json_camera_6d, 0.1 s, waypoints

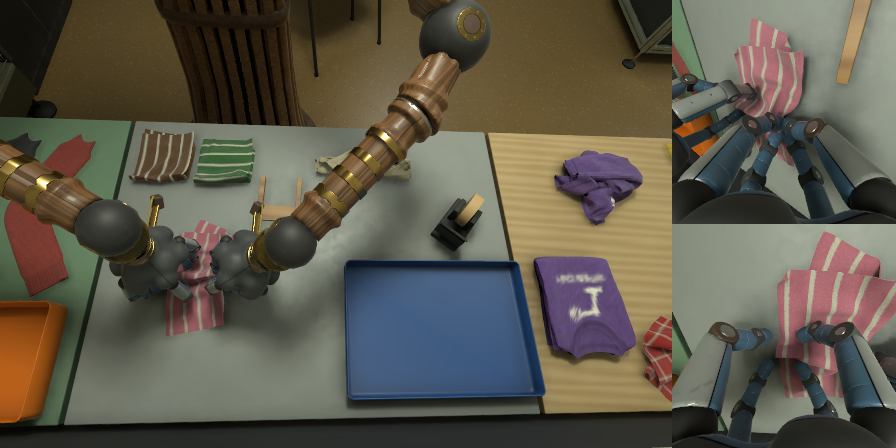R -356 111 772, -11 37 92, 70 68 -19, 55, tips 0 -37 179, 39 0 178, 0 38 178, -36 0 179. L -241 113 765, -61 30 74, 56 -49 66, 1, tips 0 7 179, 11 0 179, -1 -14 180, -9 -2 181. Base. Camera 800, 7 -37 -93
{"right": {"position": [-0.356, 0.111, 0.772], "rotation": [0.701, -0.627, 0.341, 0.705, 0.683, -0.192], "gripper": 0.055, "thumb": [0.000, -0.037, 0.179], "index": [0.039, 0.000, 0.178], "middle": [0.000, 0.038, 0.178], "ring": [-0.036, 0.000, 0.179]}, "left": {"position": [-0.241, 0.113, 0.765], "rotation": [-0.561, -0.817, -0.130, 0.564, -0.493, 0.662], "gripper": 0.001, "thumb": [0.000, 0.007, 0.179], "index": [0.011, 0.000, 0.179], "middle": [-0.001, -0.014, 0.180], "ring": [-0.009, -0.002, 0.181]}, "base": [0.000, 0.000, 0.000]}

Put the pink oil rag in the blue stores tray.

{"right": {"position": [-0.356, 0.112, 0.774], "rotation": [0.701, -0.624, 0.345, 0.704, 0.685, -0.191], "gripper": 0.050, "thumb": [0.000, -0.033, 0.179], "index": [0.037, 0.000, 0.179], "middle": [0.000, 0.035, 0.179], "ring": [-0.032, 0.000, 0.178]}, "left": {"position": [-0.242, 0.112, 0.764], "rotation": [-0.561, -0.817, -0.131, 0.564, -0.493, 0.662], "gripper": 0.000, "thumb": [0.000, -0.018, 0.161], "index": [-0.026, 0.000, 0.152], "middle": [0.000, 0.024, 0.152], "ring": [0.028, 0.000, 0.150]}, "base": [0.000, -0.001, 0.000]}
